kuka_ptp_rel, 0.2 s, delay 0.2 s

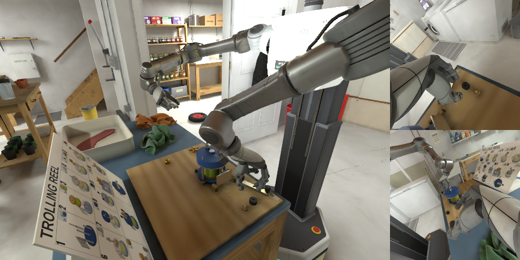R joints 54 66 -60 79 147 -81 -30, 537 -292 212, -71 41 -57, 50 87 0, 21, tips 15 24 122, 17 77 124, 7 47 80, -11 43 71. L joints 81 43 -105 100 112 -83 -138, 506 216 73, 0 0 -100, 92 -39 -1, 35, tips 14 -25 134, 26 -76 136, 6 -77 136, -11 -43 71. Torso joints 804. Base. Camera 852 558 498, -39 -82 -43, -89 45 -4

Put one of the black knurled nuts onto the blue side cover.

L: PTP_REL {A1 -1.51, A2 0.17, A3 -0.51, A4 -0.29, A5 -1.63, A6 1.21, A7 0.11}
L: GRIP(35.9)
